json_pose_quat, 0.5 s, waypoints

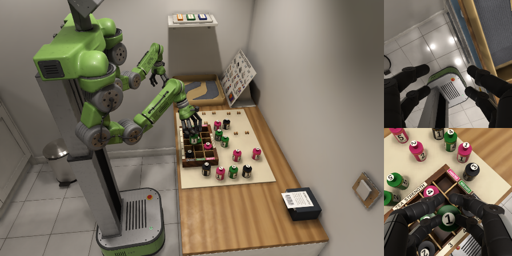R 461 -75 179, 35 -36 -86, -71 -70 1, 5, tips 18 -12 145, 18 9 144, -18 17 146, -18 -16 146. L 310 524 137, 0 0 -100, 85 -52 0, 54, tips 18 35 147, 18 -35 146, -18 -35 146, -18 35 147. Base. Camera 277 -1020 992, 13 76 -63, 99 -17 0
{"right": {"position": [0.461, -0.075, 0.179], "rotation": [0.104, 0.891, -0.370, 0.241], "gripper": 0.005, "thumb": [0.018, -0.012, 0.145], "index": [0.018, 0.009, 0.144], "middle": [-0.018, 0.017, 0.146], "ring": [-0.018, -0.016, 0.146]}, "left": {"position": [0.310, 0.524, 0.137], "rotation": [0.001, 0.872, 0.489, -0.003], "gripper": 0.054, "thumb": [0.018, 0.035, 0.147], "index": [0.018, -0.035, 0.146], "middle": [-0.018, -0.035, 0.146], "ring": [-0.018, 0.035, 0.147]}, "base": [0.000, 0.000, 0.000]}

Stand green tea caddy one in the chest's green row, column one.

{"right": {"position": [0.500, 0.076, 0.142], "rotation": [0.079, 0.923, -0.286, 0.246], "middle": [-0.018, 0.010, 0.144], "ring": [-0.018, -0.009, 0.144]}, "left": {"position": [0.309, 0.525, 0.137], "rotation": [0.002, 0.872, 0.489, -0.002], "thumb": [0.018, 0.034, 0.147], "ring": [-0.018, 0.035, 0.146]}, "base": [0.000, 0.000, 0.001]}
